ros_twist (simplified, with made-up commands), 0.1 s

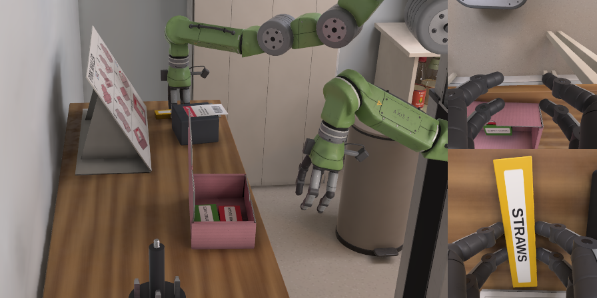R 565 -475 15, 0 0 -100, -10 99 0, 31, tips 18 -26 146, 18 21 146, -18 23 146, -18 -24 147. L 295 185 98, 21 0 -98, -1 100 0, 44, tips 19 30 147, 18 -30 146, -18 -30 147, -18 30 147. Base. Camera 612 1482 866, -9 -89 -45, -100 8 3

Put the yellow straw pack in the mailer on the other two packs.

right_twist: {linear: {x: 0.001, y: -0.001, z: 0.079}, angular: {x: 0.00, y: 0.00, z: 0.00}}
right_gripper: {position: 0.017}
right_thumb: {thumb_x: 0.000, thumb_y: 0.000, thumb_z: 0.000}
right_index: {index_x: 0.000, index_y: 0.000, index_z: 0.000}
right_middle: {middle_x: 0.000, middle_y: 0.000, middle_z: 0.000}
right_ring: {ring_x: 0.000, ring_y: 0.000, ring_z: 0.000}
left_twist: {linear: {x: 0.000, y: 0.000, z: 0.000}, angular: {x: 0.00, y: 0.00, z: 0.00}}
left_gripper: {position: 0.044}
left_thumb: {thumb_x: 0.000, thumb_y: 0.000, thumb_z: 0.000}
left_index: {index_x: 0.000, index_y: 0.000, index_z: 0.000}
left_middle: {middle_x: 0.000, middle_y: 0.000, middle_z: 0.000}
left_ring: {ring_x: 0.000, ring_y: 0.000, ring_z: 0.000}
cmd_vel: {linear: {x: 0.000, y: 0.000}, angular: {z: 0.00}}
